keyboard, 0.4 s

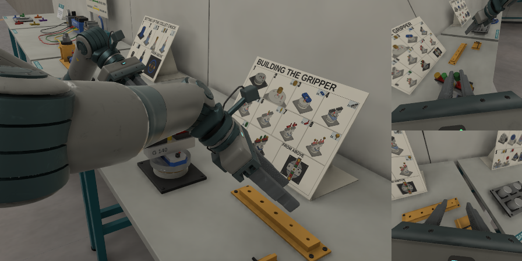R 171 398 556, 71 71 3, 4 0 -100, 60. L -95 353 854, 70 59 -40, -50 -1 -87, 18. Base. Camera 1353, 0 43 90, 100 0 0

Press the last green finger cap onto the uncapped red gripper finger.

L> f8 i1 x18
